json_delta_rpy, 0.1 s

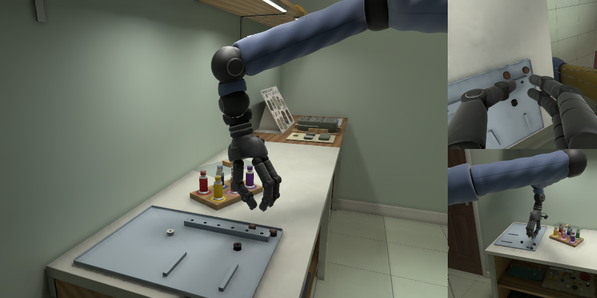R 620 -476 95, -29 9 -95, -90 31 31, 22, tips 0 -23 176, 15 22 178, -15 22 178. Base. Camera 408 299 450, 36 -90 -26, -93 -37 -1

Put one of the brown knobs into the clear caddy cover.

{"arm": {"position": {"x": 0.3, "y": 0.2, "z": -6.8}}}
